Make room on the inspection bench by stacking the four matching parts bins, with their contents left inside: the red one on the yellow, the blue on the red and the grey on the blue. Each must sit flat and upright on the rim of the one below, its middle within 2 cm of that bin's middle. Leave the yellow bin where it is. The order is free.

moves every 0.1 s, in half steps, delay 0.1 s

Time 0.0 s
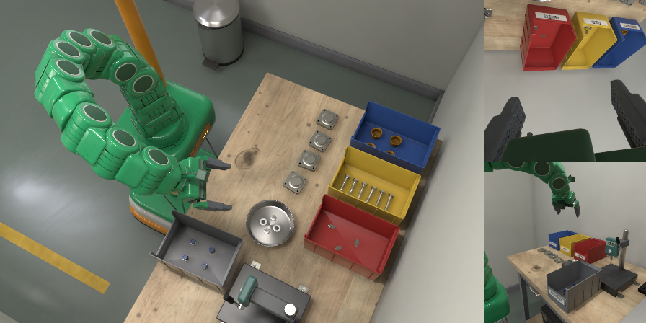C566 R471783358570571506500492600094e380731406

hold
R503500499496496500500
R508502497489490500500
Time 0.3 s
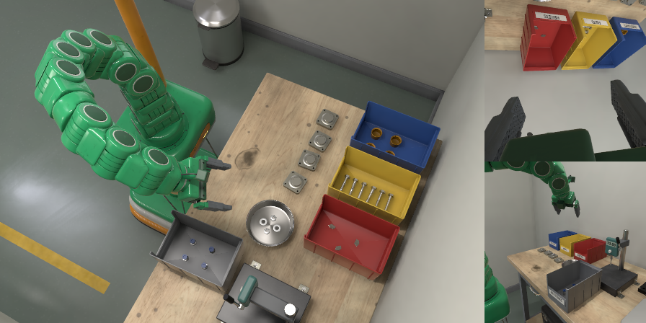C566 R472783358570571506498493600094e380731406

R513508495483484499500
R518514493474478500500
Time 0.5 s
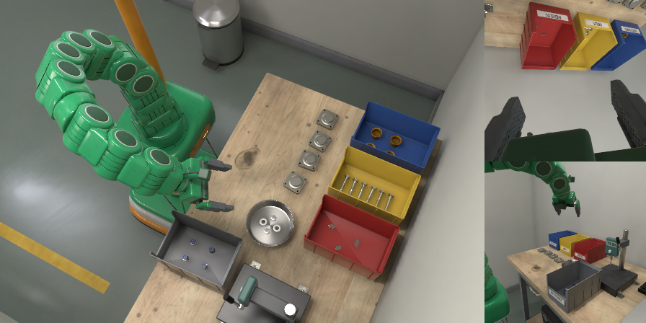C566 R473784358570571506492500600094e381732405

R525520491467474501500
R531526489461468501500
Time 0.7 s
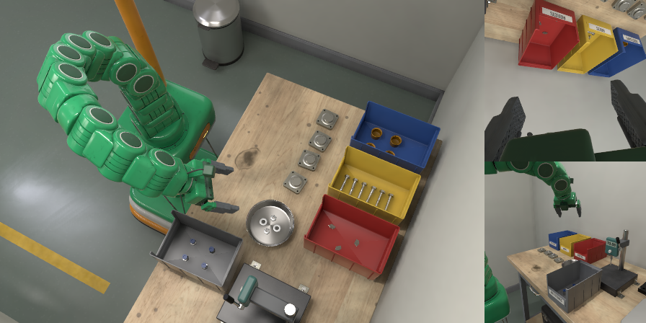C566 R476786357569572504482512598094e383733403

R532532487456464501500
R534534486456464501500
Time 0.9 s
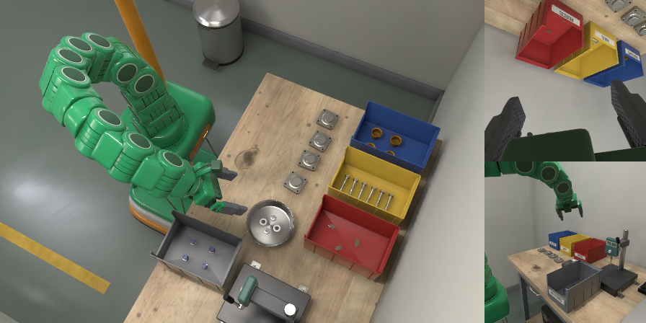C566 R480790355568573501466531589094e385735401

R537536485455464503500
R537538485455464504497
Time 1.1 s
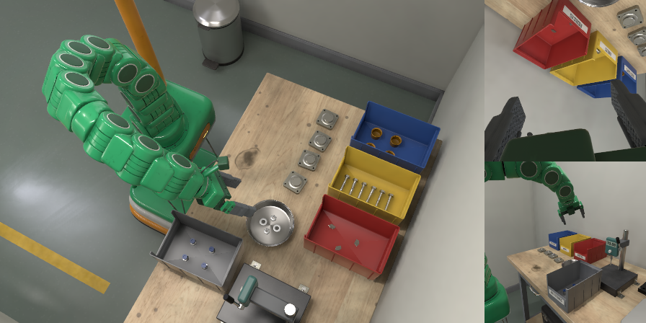C566 R483793354568574498457541580094e387736399

R539540486456464505500
R541542485456464505492
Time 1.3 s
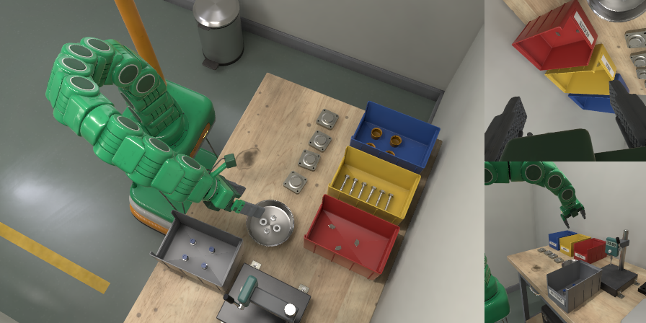C566 R489799352566575495443555561084e390738397

R541546485456462507500
R542544483455462509491
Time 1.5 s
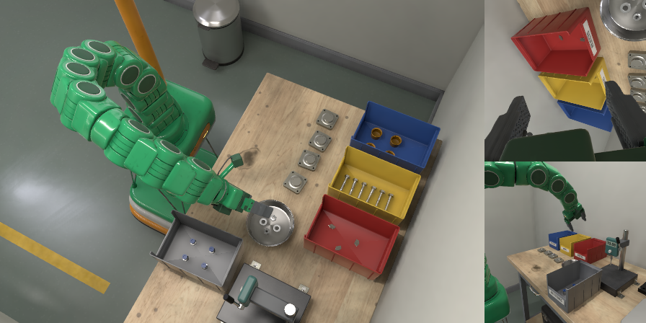C566 R492802350565575492436560547083e394740394

R542544483457464510500
R544546484459464511491
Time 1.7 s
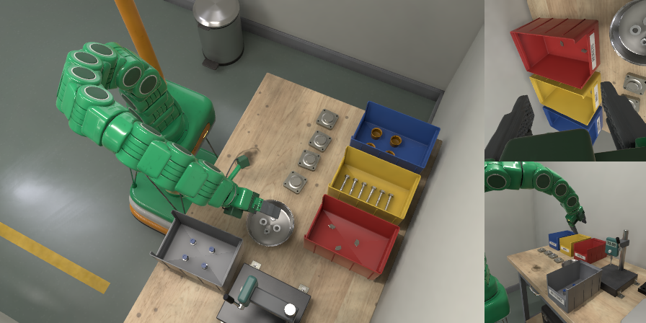C566 R497807349564576489428564528074e399742392

R545546482459462511500
R542544483458462512492
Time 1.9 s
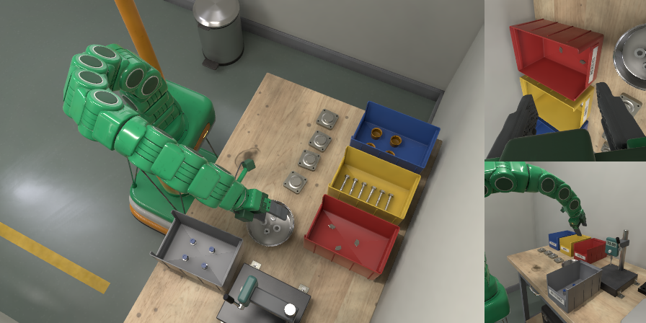C566 R502812347562577487423563507065e404744390

R542544483458462512500e543522481
R542546483458462512495
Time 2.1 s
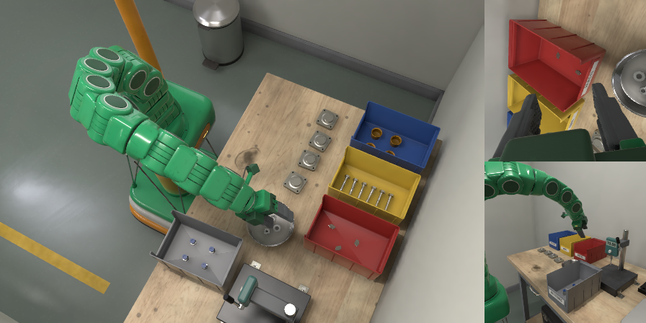C566 R506817344561578483421559486057e409746388

R541546485460460513500
R540544487461460516500
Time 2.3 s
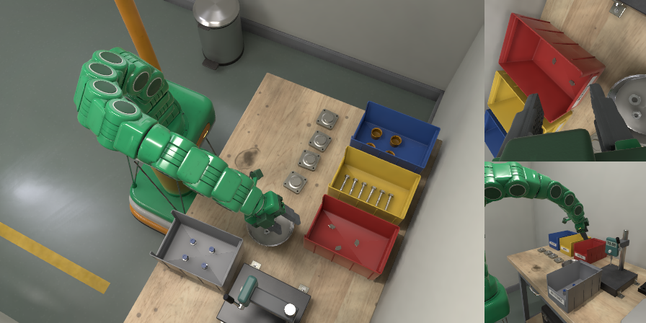C566 R512823342559578480422549460052e414748386

R539540486461460516500
R536538487461460516500
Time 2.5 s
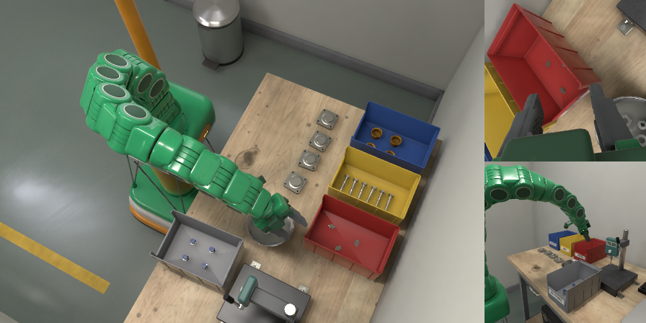C566 R516827341558578477427537442052e420750384

R535538489462460517500
R533538488464460517500
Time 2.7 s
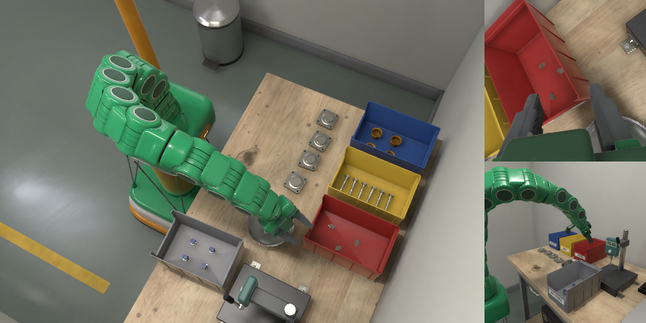C566 R520831339556579475435523427052e425752383

R532534487468464514500
R526528489471470512500
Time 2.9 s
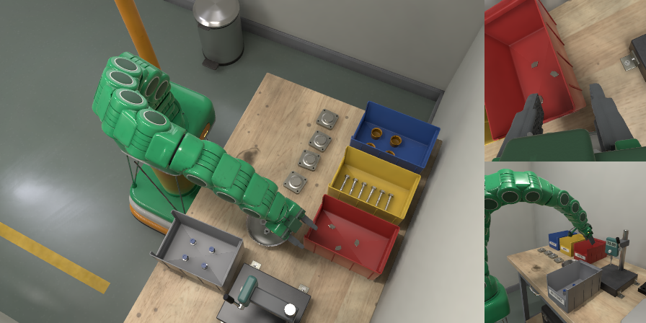C566 R523834338555579474442514419052e429754382

R521524492478476510500
R518524493486484507500
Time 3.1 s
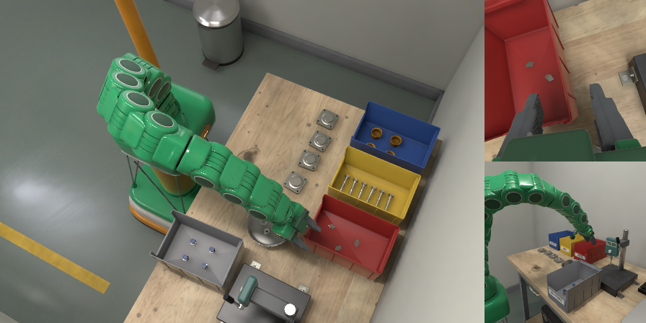C566 R525836337555579472450504413052e433755381

R511516494492492503500
R503506499
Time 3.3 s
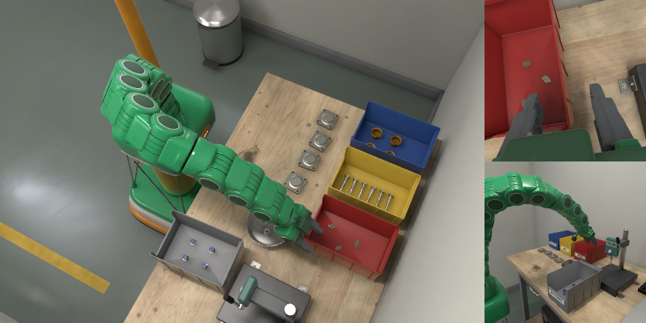C566 R527839337555579471453500412052e435756381

R500500500
R500500500500500500500
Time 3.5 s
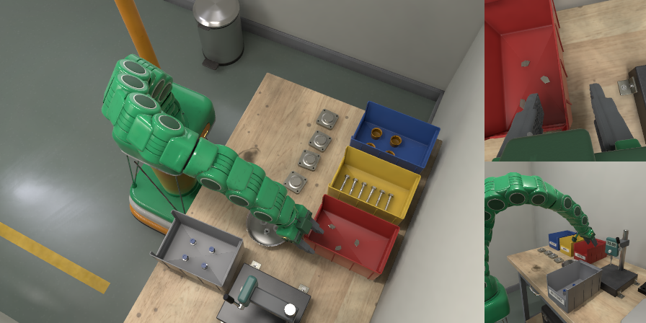C566 R527839337555579471453500412052e435756381

hold
R507504499
R517512496
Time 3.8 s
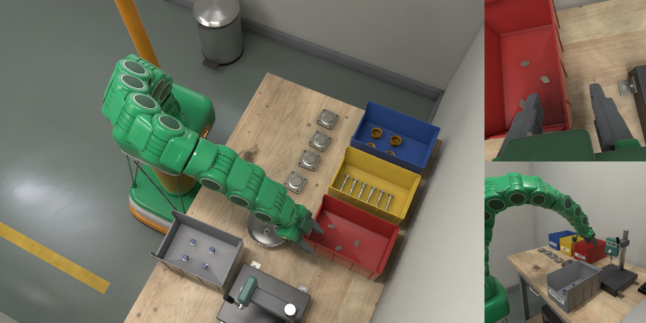C566 R527839336555579471453500412052e435756380

R525522491
R534532486
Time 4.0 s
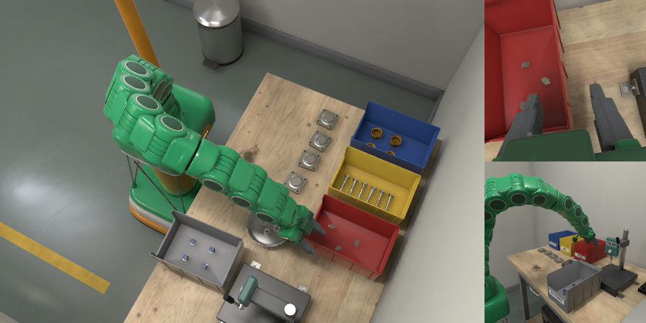C566 R529841336555579471453500412052e439758379

R538540483
R536546483
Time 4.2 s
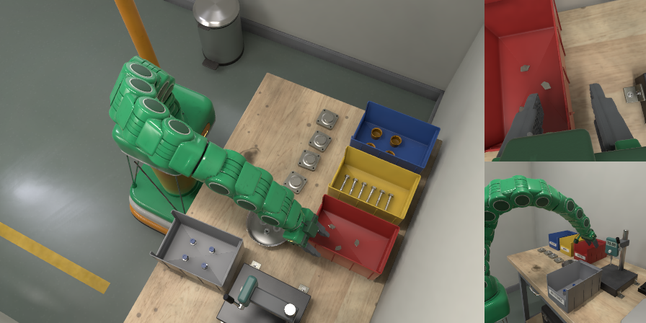C566 R534846334555579472453500411052e444761378

R533548484
R530548485
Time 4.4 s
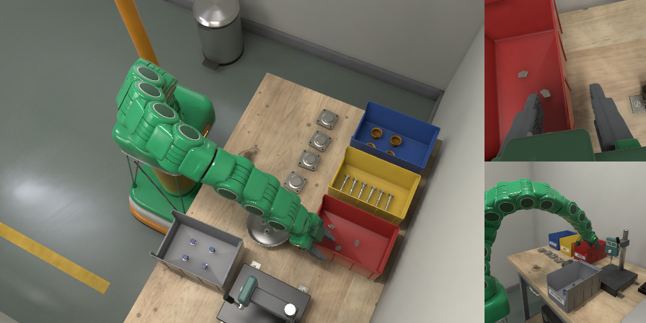C566 R537850332555579472453500412052e448765376

R524540489
R517530492
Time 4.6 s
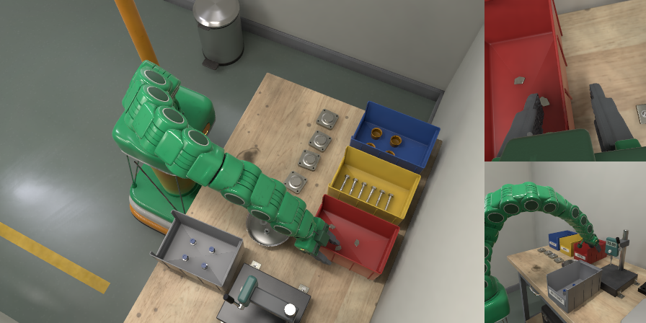C566 R540855331555579472453500411052e452768374

R509516493
hold
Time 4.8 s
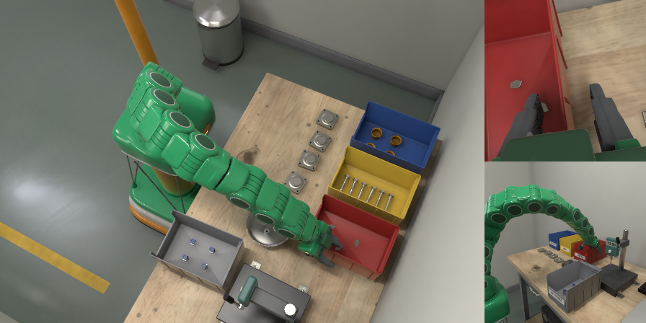C566 R542858330554579472453500412052e454769374

hold
R500500500498500499460
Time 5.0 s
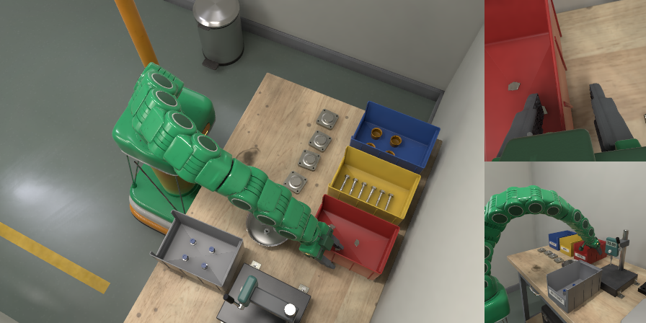C566 R542858330555579471453500412052e454769374

R500500500500500500460
R500500500500500500460
